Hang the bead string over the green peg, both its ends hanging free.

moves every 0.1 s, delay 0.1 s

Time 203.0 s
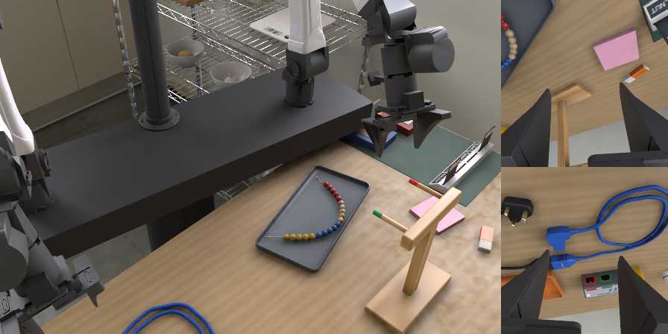C541 R436662353536592482579481559075 L568660443512591461596499529075

hold
R503500502499500500500
R507499505497499499495
R516500512494497499500
R527502521492494498495
R539502530489491497500
R549501534487489495496
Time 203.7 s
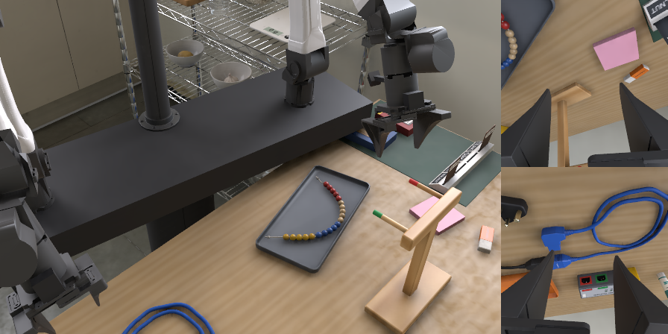C541 R440663357537591481576482563065 L568660443512591461596499529075

R554500535486488494500
R557499536486488493495
R557501536486489492500
R555505537487489492495
R554508538488489492500
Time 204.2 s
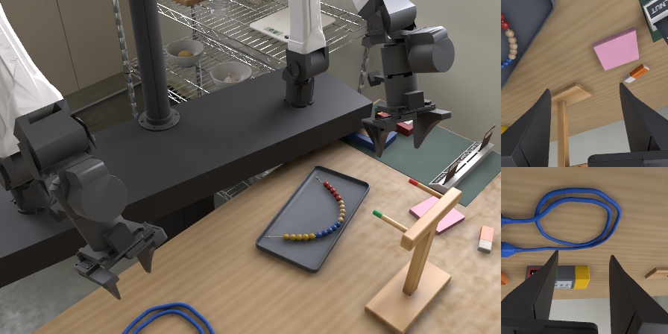C541 R459665373546586480560487579051 L568660443512591461596499529075

R555509538488489492495
R561504536488489490500
R567500533488489488496
R568497534488489486500
R570494535488488485495
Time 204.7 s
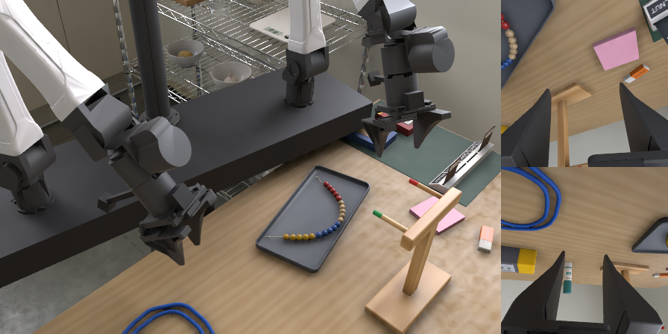C541 R478667390557580481541492591042 L568660443512591461596499529075

R572491536488487484500
R574491536488485484500
R574494537490485485500
R571501537492486488497
R564509536494487493500
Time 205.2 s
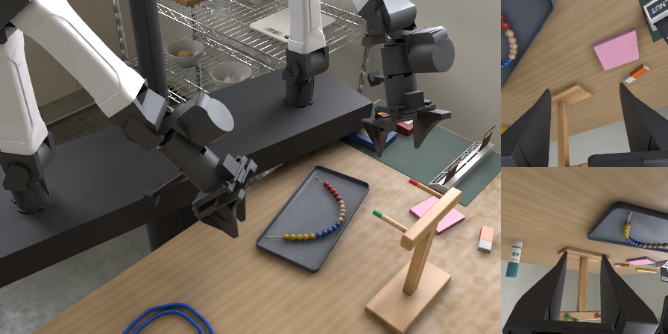C541 R496669404568572485524497597037 L568660443512591461596499529075

R554516535496487499500
R543518529498489502500
R531516522499492503500
R520513514499494503500
hold
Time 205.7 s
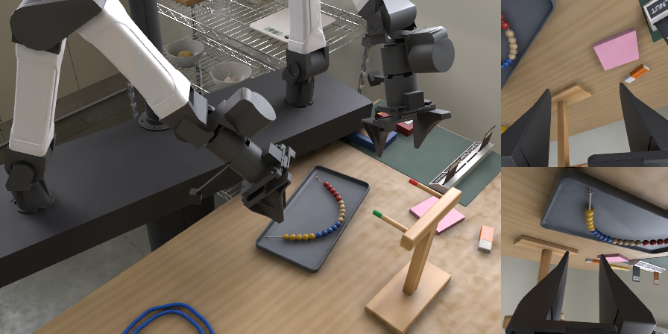C541 R515674416572569493510500600034 L568660443512591461596499529075

hold
hold
R502505505
R507504503500497500500
R513504501500497498500
R517510499501497497500
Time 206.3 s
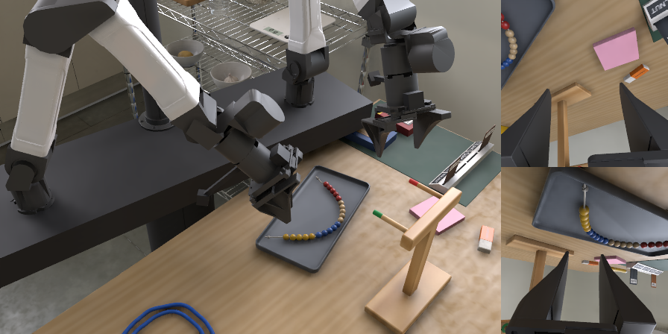C541 R516675417571570493509501600034 L568660443512591461596499529075

R520516497501496497500
R523522496
R524526494501496497500
R523526493
R521524494501497497500
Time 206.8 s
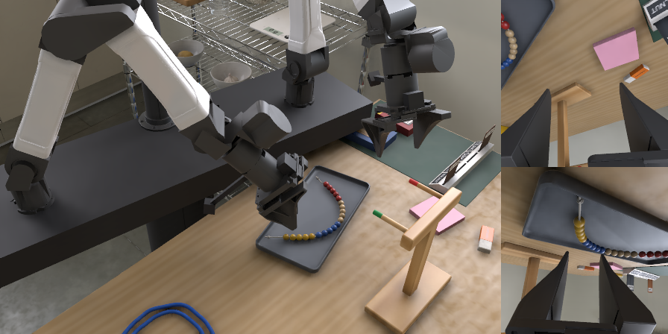C541 R520682416571571496506500600034 L568660443512591461596499529075

R518518496
R516513497
R514506498500498496500
hold
hold
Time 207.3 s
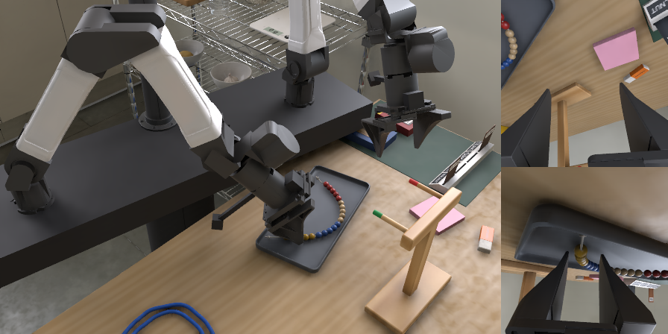C541 R523688416571570497505499600034 L568660443512591461596499529075

R509501498500499497474
hold
R508502498500499498500
hold
hold
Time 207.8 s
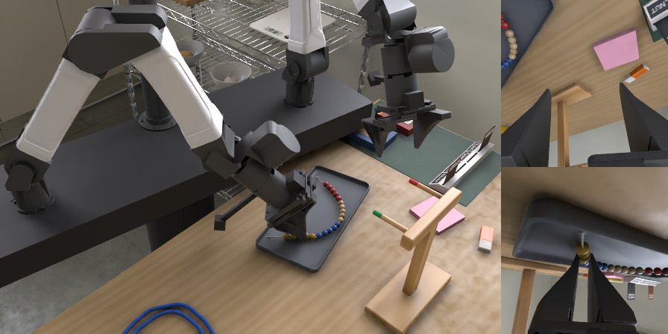C541 R524688415572569497504499600011 L568660443512591461596499529075

hold
hold
hold
hold
hold
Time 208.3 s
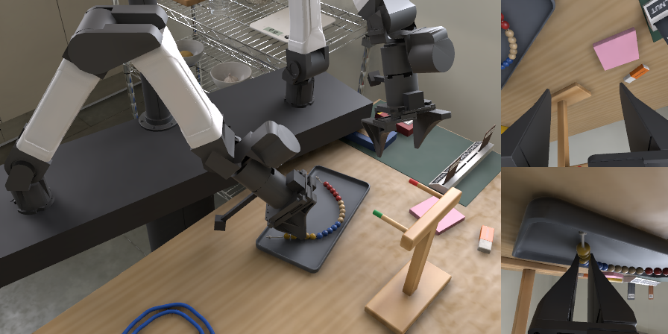C541 R524688415572569497504499600011 L568660443512591461596499529075

R506492497500500498500
R507480495500501498500
R507467494500502497500
R508452492500504496500
R510435490500505494500
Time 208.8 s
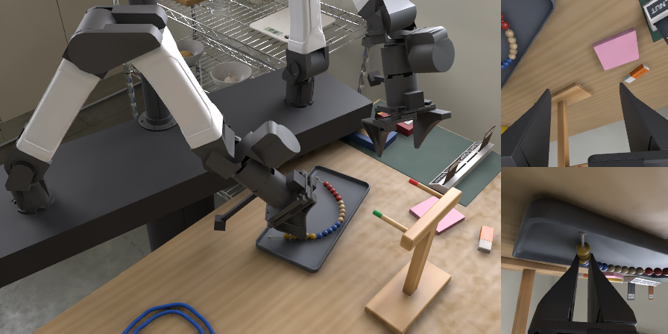C541 R523687415571570497505499600011 L568660443512591461596499529075

R513422488499505492500
R515416485499506492500
R514416483499506493500
R512420480499506495500
R509423479499505497500
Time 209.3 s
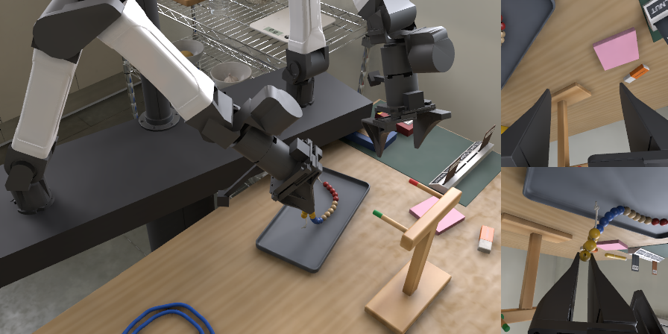C541 R528664413577563495507499600011 L568660443512591461596499529075

R508424478499504498500
R507424478499504498500
R505429480499503498500
R503436482499502498500
R500452486
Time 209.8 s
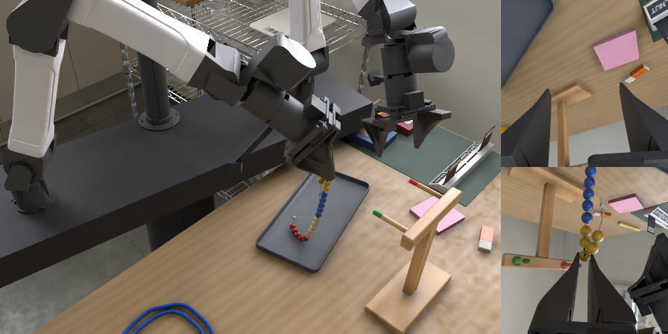C541 R533642408580559492511499599011 L568660443512591461596499529075

R498467489499501501500
hold
hold
R497489496
hold
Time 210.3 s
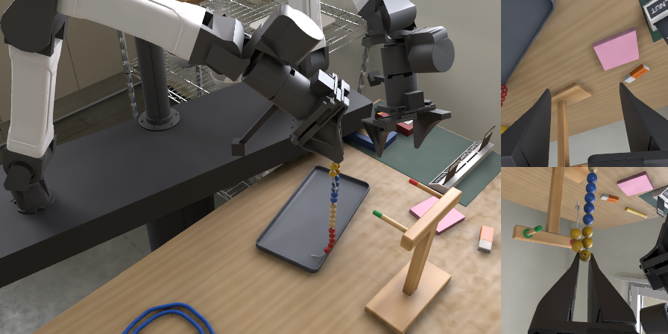C541 R534632405580559490513499599011 L568660443512591461596499529075

R500487496
hold
hold
hold
hold
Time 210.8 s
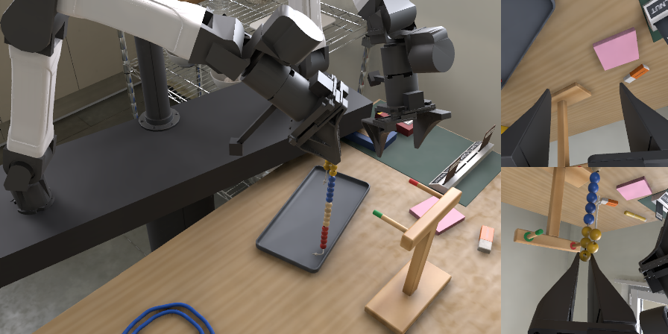C541 R533633405579561490513499599011 L568660443512591461596499529075

hold
hold
hold
hold
hold
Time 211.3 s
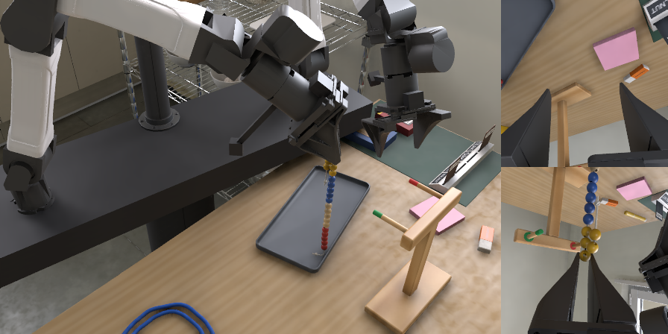C541 R533633405579561490513499599011 L568660443512591461596499529075

hold
hold
hold
hold
hold
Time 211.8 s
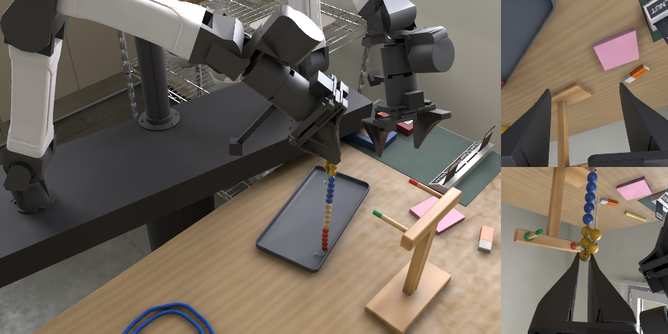C541 R533633405579561490513499599011 L568660443512591461596499529075

hold
hold
hold
hold
hold
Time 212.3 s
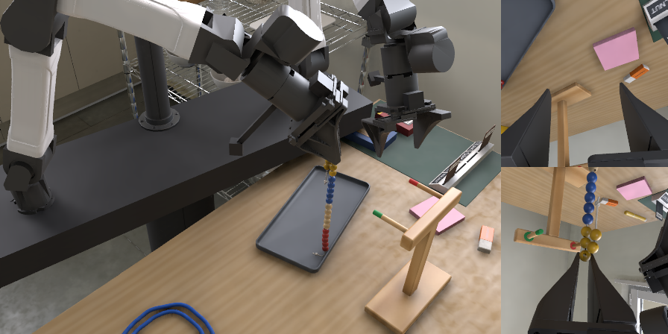C541 R533633405579561490513499599011 L568660443512591461596499529075

hold
hold
hold
hold
hold
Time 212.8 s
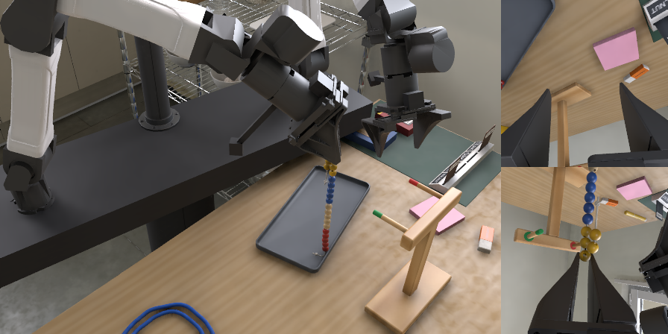C541 R533633405579561490513499599011 L568660443512591461596499529075

hold
hold
hold
hold
hold
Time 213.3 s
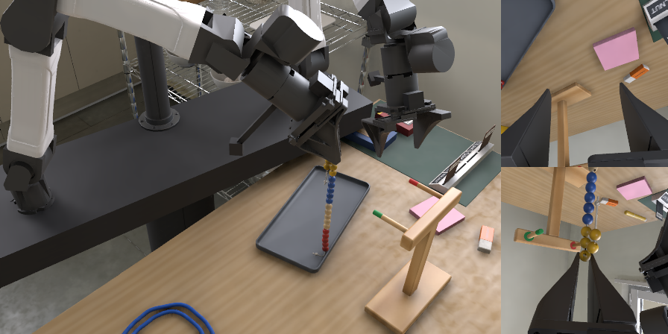C541 R533633405579561490513499599011 L568660443512591461596499529075

hold
hold
hold
hold
hold
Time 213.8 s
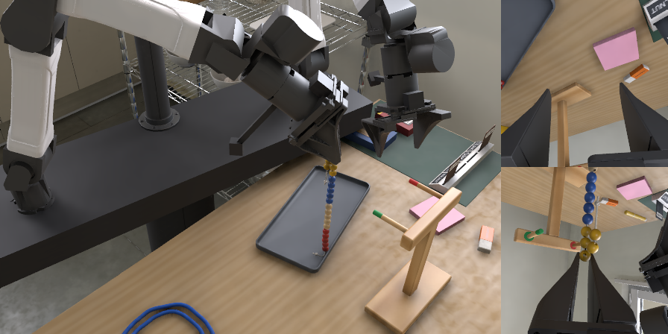C541 R533633405579561490513499599011 L568660443512591461596499529075

hold
hold
hold
hold
hold
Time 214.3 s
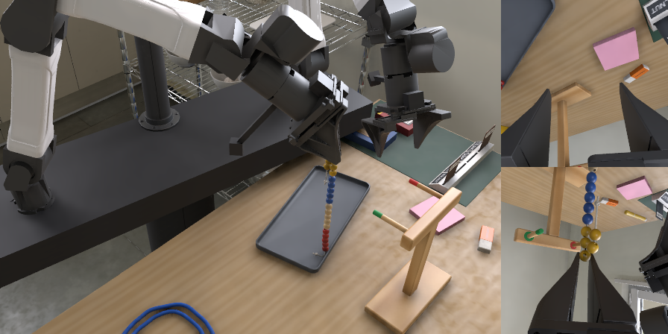C541 R533633405579561490513499599011 L568660443512591461596499529075

hold
hold
hold
hold
hold
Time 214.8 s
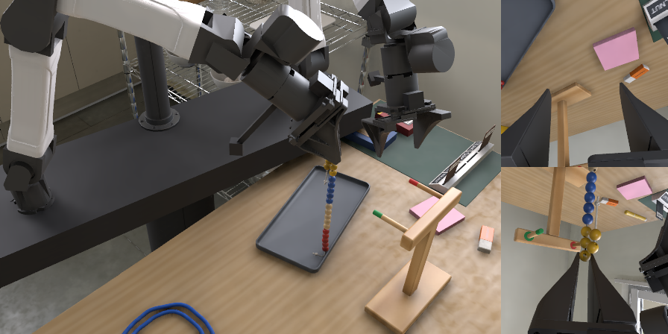C541 R533633405579561490513499599011 L568660443512591461596499529075

hold
hold
hold
hold
hold
